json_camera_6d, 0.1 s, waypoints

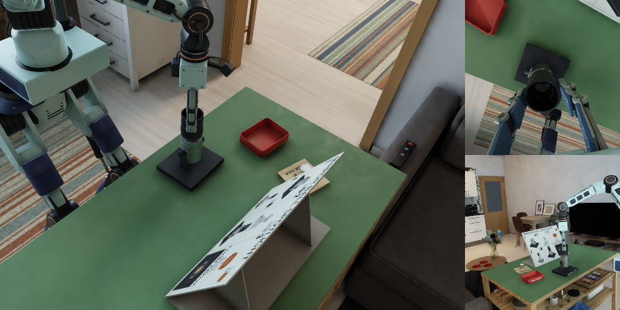R -104 -99 1076, -10 69 72, 2 72 -69, 57. Base. Camera 1670, 9 -69 -72
{"arm": {"position": [-0.104, -0.099, 1.076], "rotation": [0.995, 0.056, 0.080, 0.015, 0.720, -0.694], "gripper": 0.057}, "base": [0.000, 0.000, 0.000]}

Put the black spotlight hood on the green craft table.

{"arm": {"position": [-0.104, -0.099, 1.078], "rotation": [0.995, 0.054, 0.086, 0.021, 0.721, -0.693], "gripper": 0.047}, "base": [0.000, 0.000, 0.000]}
